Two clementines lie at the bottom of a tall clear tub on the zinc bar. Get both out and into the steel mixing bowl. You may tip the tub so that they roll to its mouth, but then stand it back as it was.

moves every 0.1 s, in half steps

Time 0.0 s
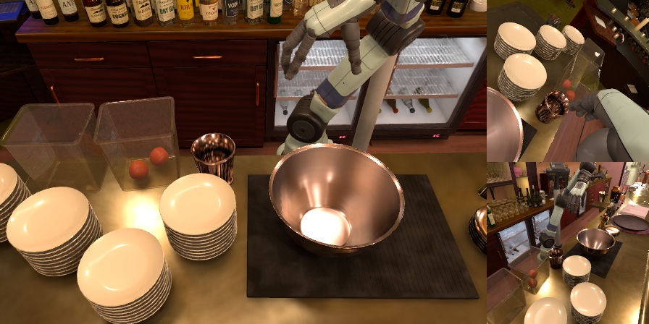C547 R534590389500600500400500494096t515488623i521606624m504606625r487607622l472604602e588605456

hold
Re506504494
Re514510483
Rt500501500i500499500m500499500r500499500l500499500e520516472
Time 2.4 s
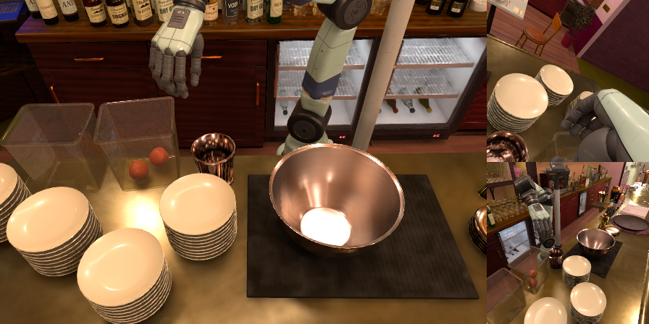C547 R471604400498599486464486408034t515522625i521571625m504571625r488572622l473574609e559596470

R429522531496452504500
R431522533494452503500
R434522533494450503500
R435522534493450504500
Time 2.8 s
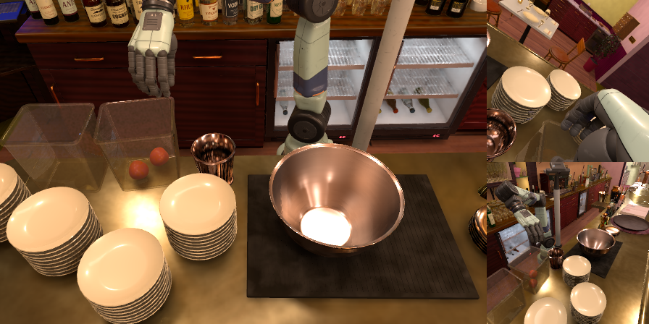C547 R459608405501598483492483402034t515522625i521571625m504571625r488572622l473574609e541596478

R439522535494452506500
R442522535496452504500e383530541
R446522537496454504500e384536537
R449520537494456503500
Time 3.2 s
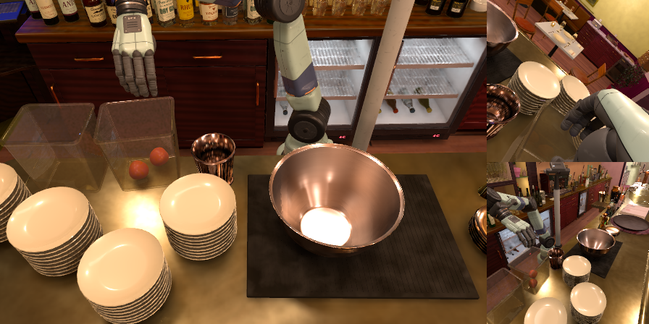C547 R450612411503598480519480404034t515522625i521571625m504571625r488572622l473574609e522600484

R460516531494464503500
R472514523497472503500
R484508513499482501500
hold
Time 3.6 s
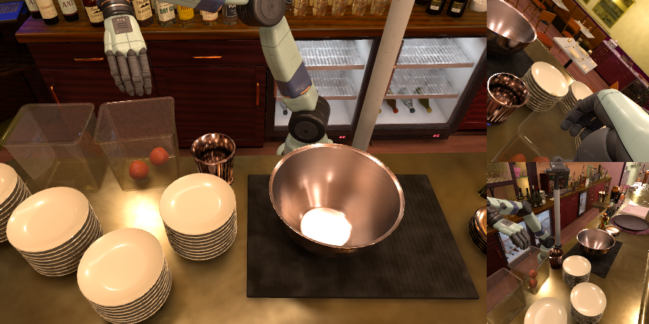C547 R446614414505598479534478409034t515522625i521571625m504571625r488572622l473574609e510605487

R497502503
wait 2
R500500500
R500502500t500502500i500499500m500499500r500497500l500497500
R500510500t501507498i500496499m500498499
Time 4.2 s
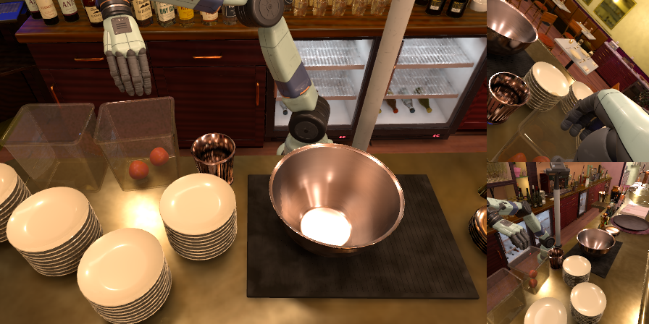C547 R445614414505598479535478409033t515523625i521571625m504571625r488571622l472573609e509606487

R501526499t500505500i500495500m500495500r500495500l500495500
R500548497t501513497i500494499m500496499
R500570497t500502500i500496500m500496500r500495500l500495500
R499582499t500502500i500496500m500495500r500495500l500495500
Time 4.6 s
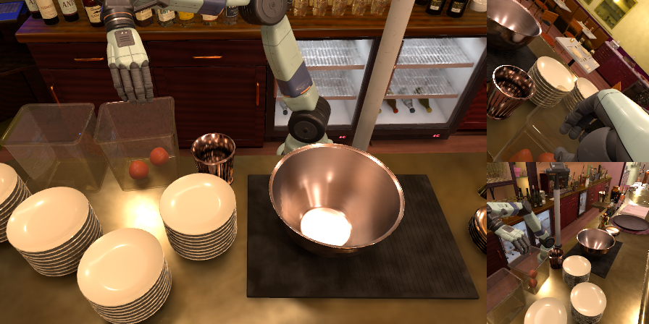C547 R445622414505598479535478409018t516532623i521564625m504566625r488565622l472567609e511605488

R501584499t499499502r500494500l500495500
R500578500i500497500m500496500r500495500l500495500
R500568500t500502500i500496500m500495500r500494500l500495500
R500552500t500505500i500496500r500494500l500495500
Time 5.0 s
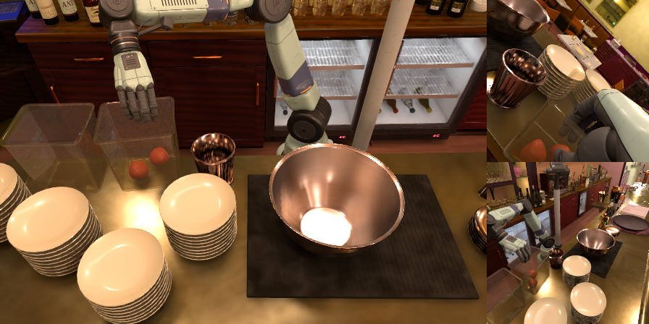C547 R445635414505598479535478409013t515532624i521560625m504560625r488558622l472561609e514604489

R500534500t500505500i500496500m500495500r500494500l500494500
Rt500504500i500496500m500495500r500494500l500494500
R500506500500498500500t500505500i500496500m500495500l500494500
Rt500499500i500496500m500495500
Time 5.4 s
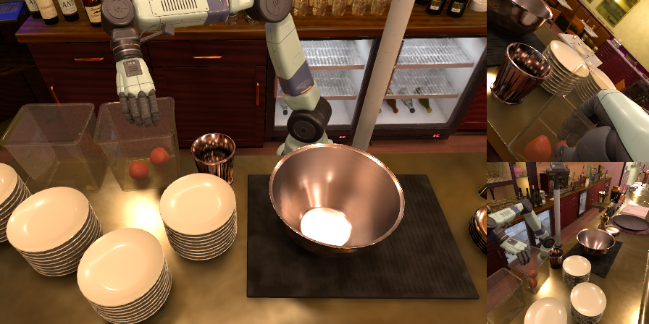C547 R445638414505598479535478409004t515537624i521556625m504555625r487552622l472555609e515604490

Rt500499500i500495500m500496500
Rt501509497i500496498m500499499r500498500l501498500
R500502500t503526490i499490495m500496497
Rt505538480i499483491m501492495
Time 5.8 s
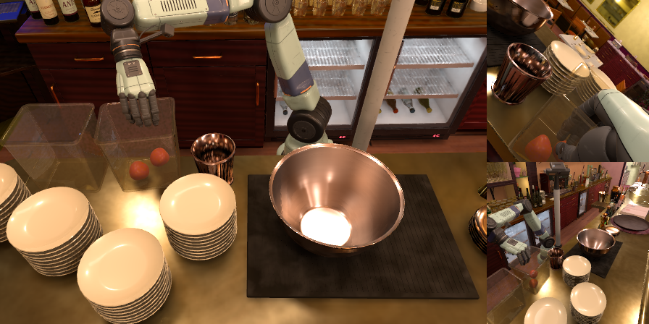C547 R445638414506598479535478409000t516541624i521555625m504552625r487550622l473551609e514604490

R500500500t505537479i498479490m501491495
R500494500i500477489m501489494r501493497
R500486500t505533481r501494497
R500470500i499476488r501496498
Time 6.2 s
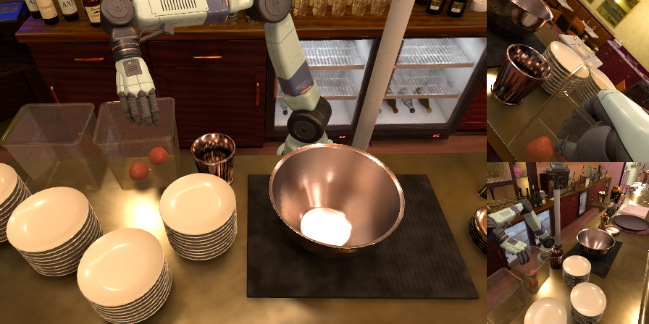C547 R445637414506598479535478409000t517542623i521555625m505552624r488548622l473551609e514604490

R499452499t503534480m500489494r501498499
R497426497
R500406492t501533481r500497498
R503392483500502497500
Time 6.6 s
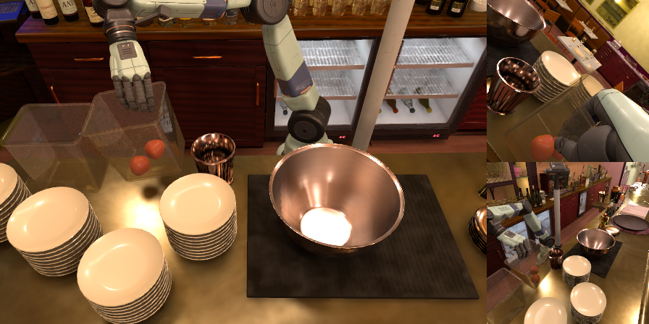C547 R445625413506598479535479409000t521544623i520556625m505551624r488547621l473551609e512604488

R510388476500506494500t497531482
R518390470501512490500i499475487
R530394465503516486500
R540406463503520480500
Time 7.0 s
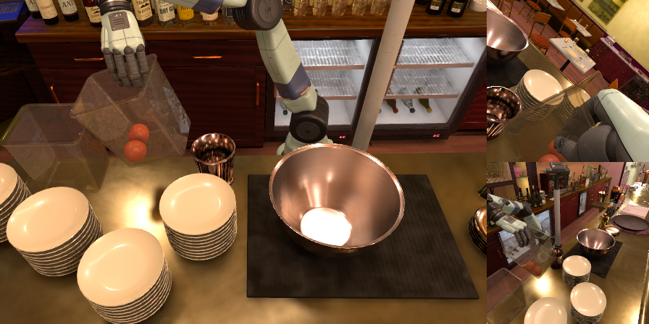C547 R449607408510597480528478407000t521544623i521556626m505551624r488546620l473551609e508606483

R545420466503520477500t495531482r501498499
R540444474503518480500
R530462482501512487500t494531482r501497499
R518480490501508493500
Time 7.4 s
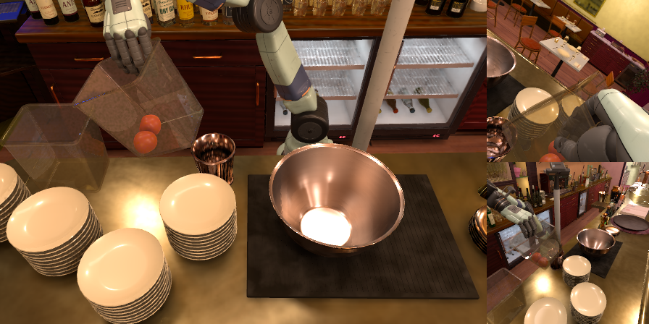C547 R455597404518596480517477404000t521544623i521556626m505551624r488546620l473551609e508606479

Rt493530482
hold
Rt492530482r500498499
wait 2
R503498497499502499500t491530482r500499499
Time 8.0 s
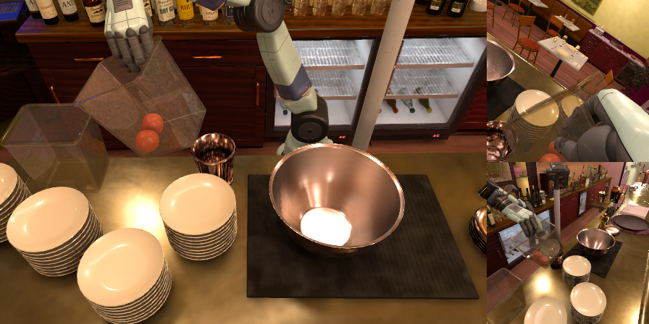C547 R456597404519596481515478404000t521544623i521556626m505551624r488545620l473551609e508605479

R510494493501504496500
R525486486503510489500t490530482
R545476477506516483500r501497499
R564468470507524476500
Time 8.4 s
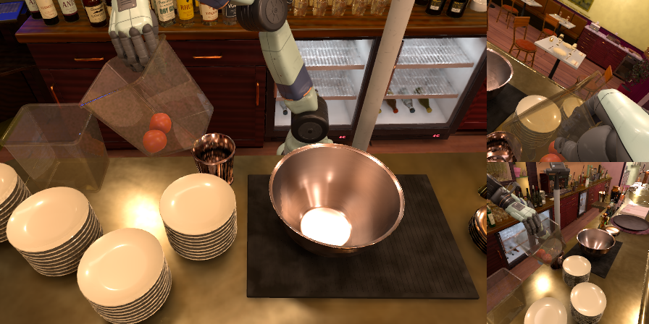C547 R461594401524595481508479403000t520544623i521556626m505551624r488546620l473551609e511604478

R578462462510528470500
R586460459510530467500
R593462455511530466500
R599464455510530465500
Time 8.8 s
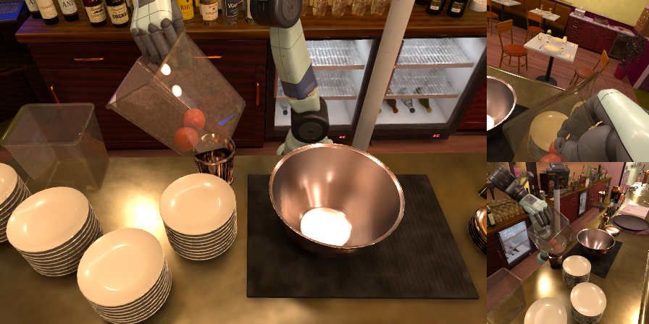C547 R476588394538591482488486402000t520544623i521556626m505551624r488545620l473551609e519601477

R603470450510528465500
R606476450508528463500
R609482448508524463500
R610490446508522460500
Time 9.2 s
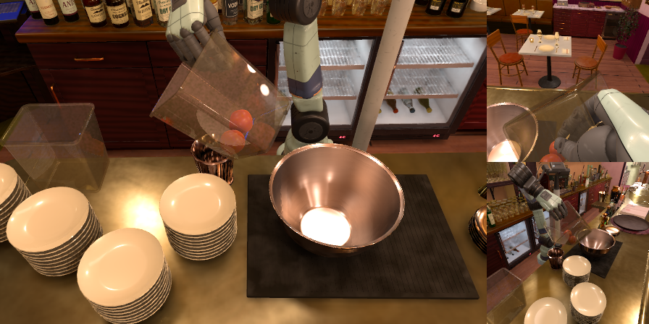C547 R494584386553582480471496404000t520544623i521556626m505551624r488545620l473551609e531598476

R610500446508516458500
R609508448507512456500
R605516449506508455500
R599522452504504453500
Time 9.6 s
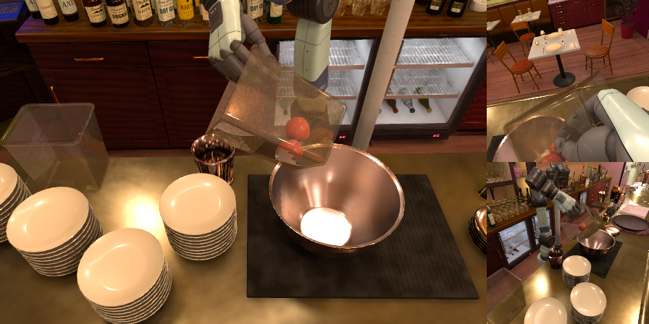C547 R513585377571567479465508407000t520544623i521556626m505551624r488545620l473551609e541596475

R593528455504500453500
R588532457504498453500
R581536459503496455500
R565534466501496459500
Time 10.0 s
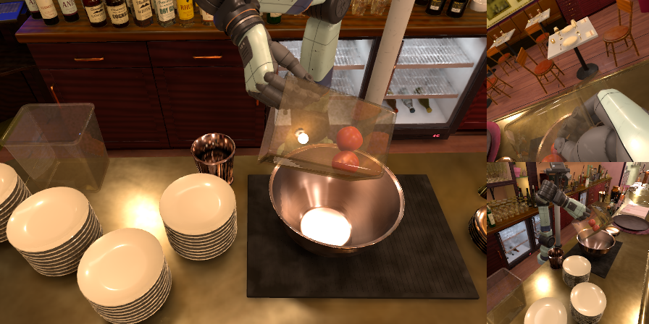C547 R528589370586547482470519407000t520544623i521556626m505551624r488545620l473551609e549596474

R545528474500496469500
R527518484499496479500
R513508493500498489500
Rm500492495r501498498
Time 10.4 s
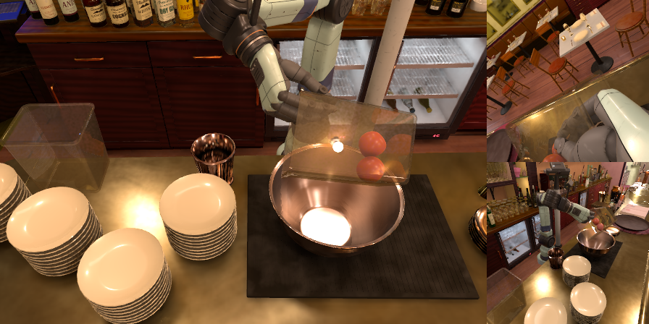C547 R533592368592536483474523406000t520544623i521556626m505550624r488545620l473551609e550596474

hold
R500500500
hold
R501500499500500497500
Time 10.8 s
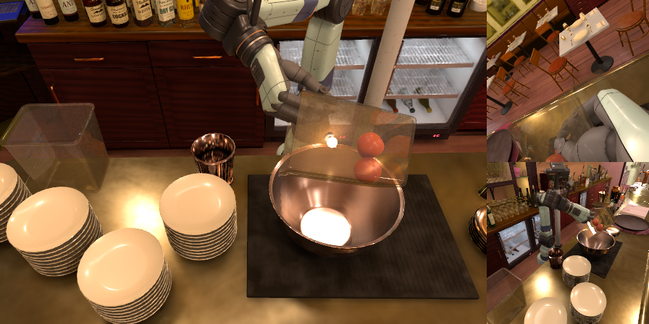C547 R533592368592536483474523406000t520544623i521556626m504550623r489545619l473551609e551596474

R506504497499498493500
R510510493500498486500
R516520490500496477500
R517526486499496470500
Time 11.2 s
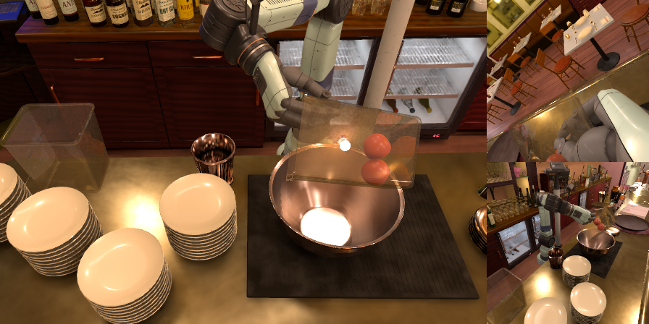C547 R535594366595528485477525406000t520544623i521556626m504550623r489545619l473551609e550596474

R514530486499496467500
R507530487497496469500
R499530490500496472500
R492526492500496475500
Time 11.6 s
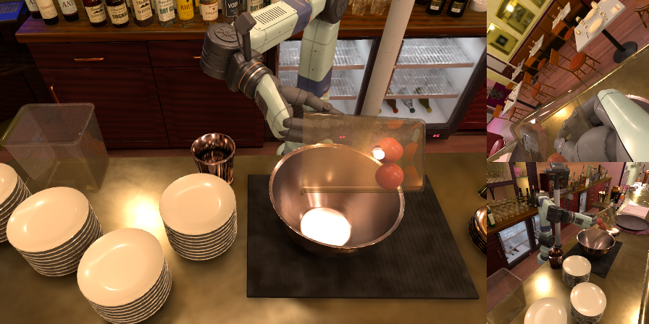C547 R536598364598511487484528405000t520544623i521556626m504550623r489545619l473551609e548596474

R489524494499496476500
R486520494499496476500
R483518494499496476500t490531481m501493496r500500499
R482516496500496477500
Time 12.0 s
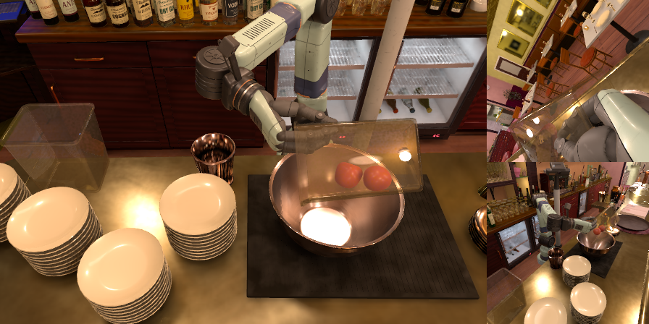C547 R534600364599499489490529405000t520544623i521556626m504550623r489545619l473551609e542596474

R482516496500496477500
R482516496500494477500
R482518493500494477500e445508501
R482518493501494479500
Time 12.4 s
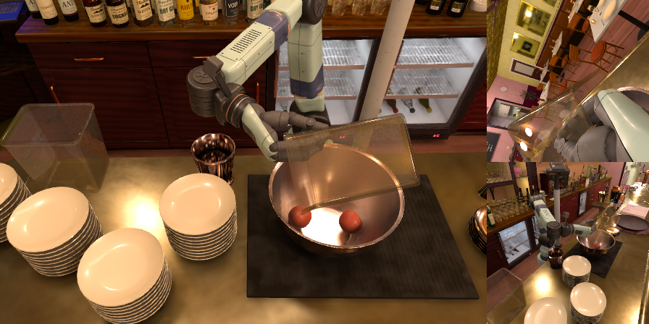C547 R531603363599486492496530405000t520544623i521556626m505551624r489546618l473551609e534597474

R482514493501494479500
R483510494501494479500m500493497r500499500
R486506494503492480500
R486502494501492482500
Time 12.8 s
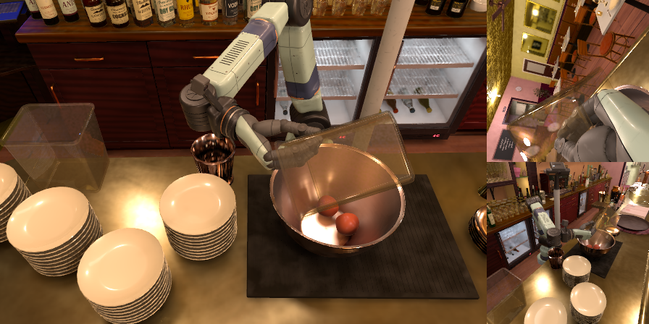C547 R528604362596473496504531405000t520544623i521556626m505551624r489546619l473551609e526599474

R487498496501494487500
R492498497501496490500
hold
hold
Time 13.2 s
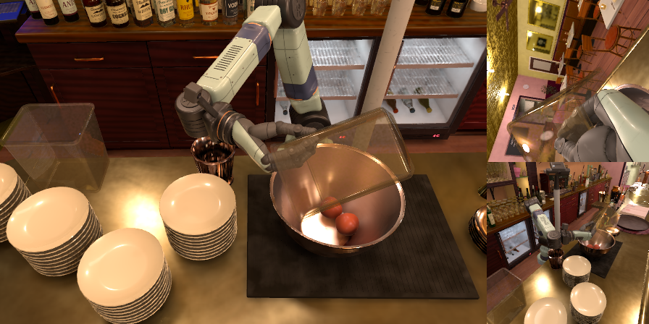C547 R527604361595468498508531405000t520544623i521556626m505551624r489546619l473551609e522600473

hold
hold
R500496500499504504500
R500494503497510511500
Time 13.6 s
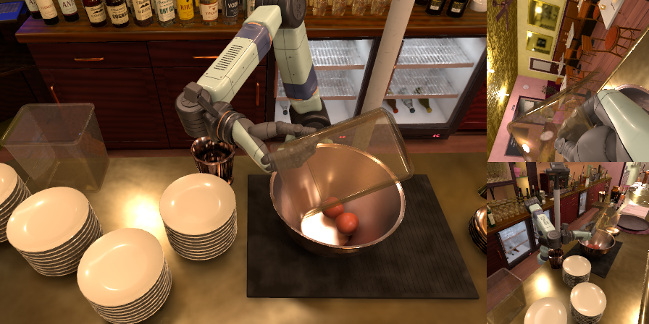C547 R527604361595469498508531405000t520544623i521556626m505551624r489546619l473551609e522600473

R503484506496518521500
R507476510496524530500
R510464513497526537500
R507458516497526540500
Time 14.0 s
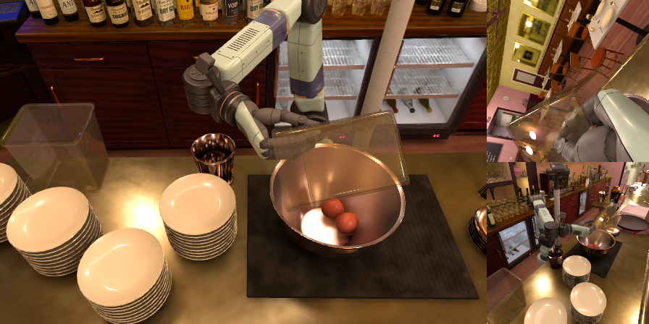C547 R528600363598486485490529405000t520544623i521556626m505551624r489546619l473551609e534597475

R501450518497524542500
R496446521497520545500
R487444524499516547500
R476442527500514548500
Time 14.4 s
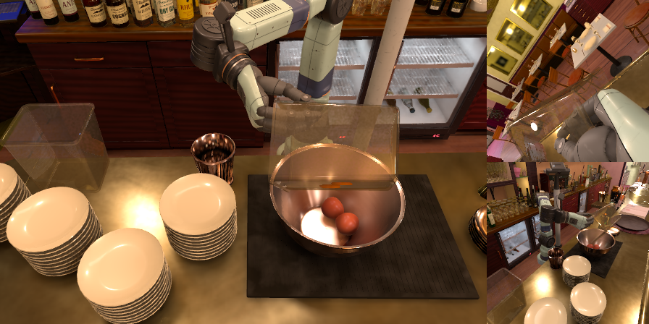C547 R527593365596508475473523406000t520544623i521556626m505551624r489546619l473551609e550596474

R463446528503512548500
R455448531503510548500
R446456531501506549500
R443460531501504549500
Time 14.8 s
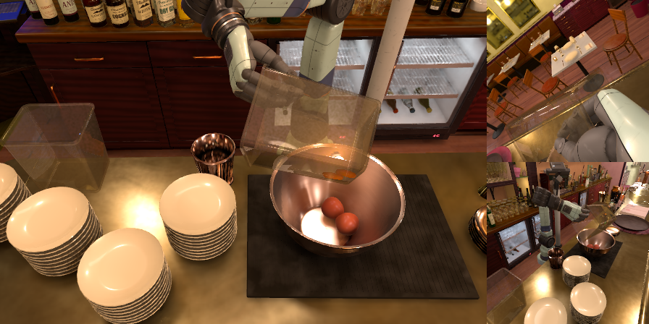C547 R520586370589535469462515409000t520544623i521556626m505551624r489546619l473551609e550596474

R438464531501500549500
R434468533500498548500
R428472535499494549500
R425476538499492549500
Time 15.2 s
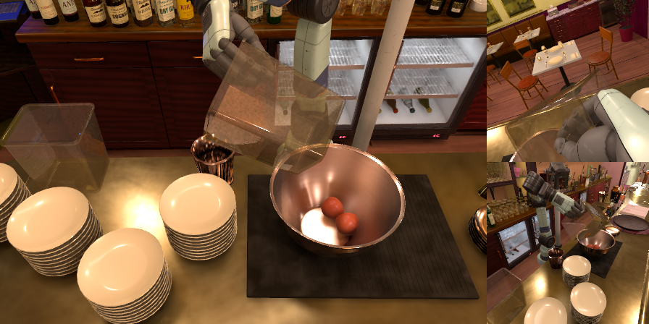C547 R509581375575558470460504408000t520544623i521556626m505551624r489547619l473551609e541596475

R422482538499490549500
R418486540500488548500t491531482m500492496r500498499
R415492540499484547500
R414498541499482547500
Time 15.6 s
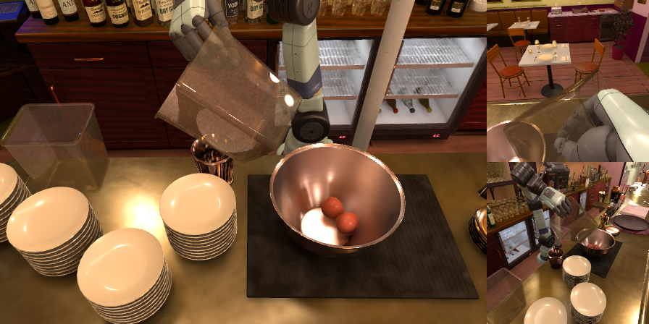C547 R493579383556579475468492406000t520544623i521556626m505551624r488547619l473551609e530598475

R412504543499478544500
R414510544499476544500
R412516543497474542500
R415520543497472542500
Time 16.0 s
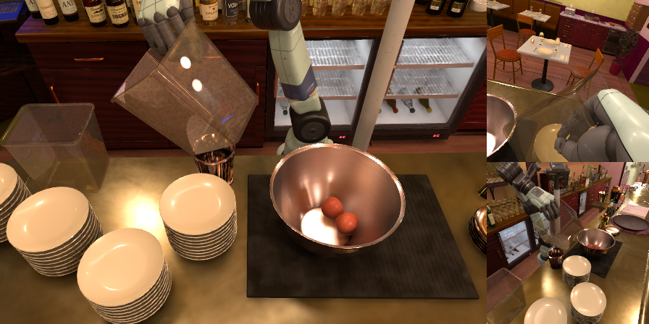C547 R478582390537591480484485402000t520544623i521556626m505551624r488547619l473551609e519601473

R417526544499472541500
R421532543497470540500
R425538544497470540500m500491495r501497498
R427544543494468540500
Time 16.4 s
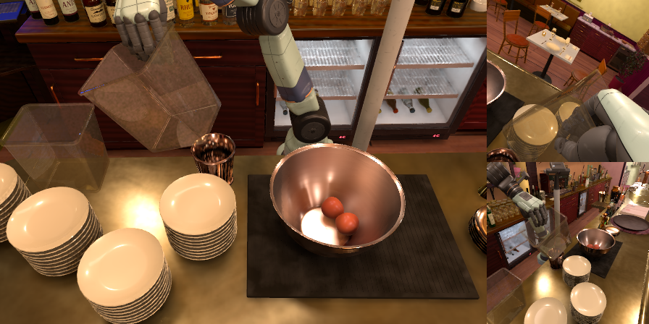C547 R465586396521596483502482402000t520544623i521556626m504551624r488547619l473551609e511604472

R432548543496466538500
R436554541496466538500m502490495r500498499
R446558540494468537500
R452562537494470534500
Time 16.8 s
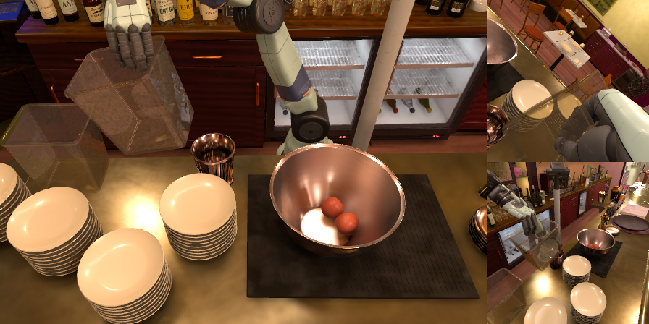C547 R454595403503598482525482405000t520544623i521556625m506551625r489547619l473551609e509605476

R463556531496474527500m499493496e507498538
R475544523497480520500
R486526514
hold
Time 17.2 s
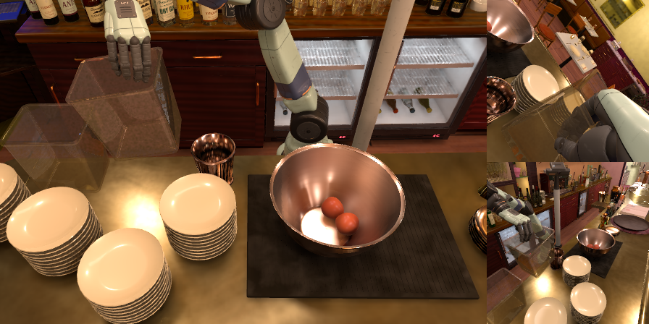C547 R448603408492598480539484409000t520544623i521556626m506551625r489547620l473551609e510605482

hold
Rm499492495r500497498
hold
R500500500
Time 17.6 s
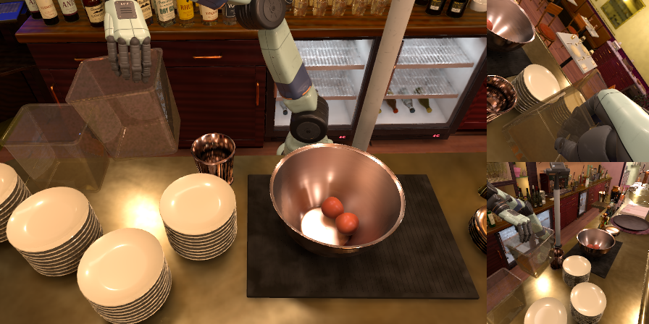C547 R448604408492598480539484409000t519544623i521556626m504551624r488547619l473551609e510605482

R497508503499498504500m501491494r501496498
R494520508499494507500
R492544517496492513500
R490574524493490518500m499492496r501497499
